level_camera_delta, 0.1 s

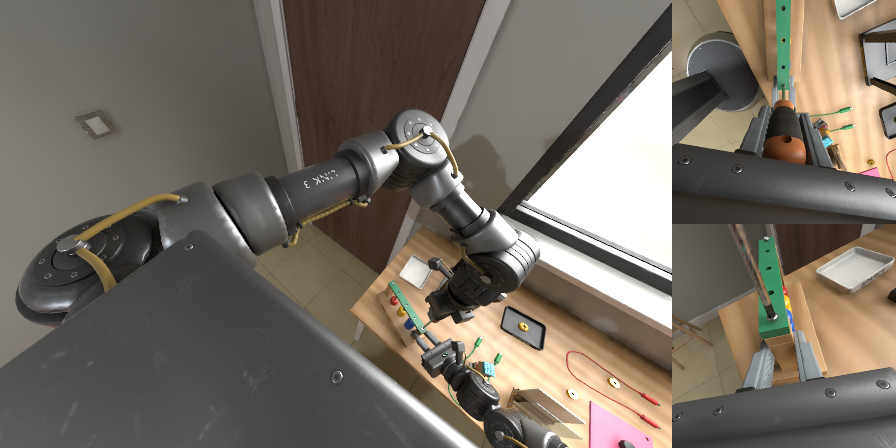R 272 797 176, -37 47 80, 91 0 42, 24. L 271 606 180, 0 100 0, 98 0 21, 32. Base. Camera 870, 0 78 62, 100 0 0

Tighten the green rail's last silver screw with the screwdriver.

R500500500500500500494 L500503500500565500468 B500500500
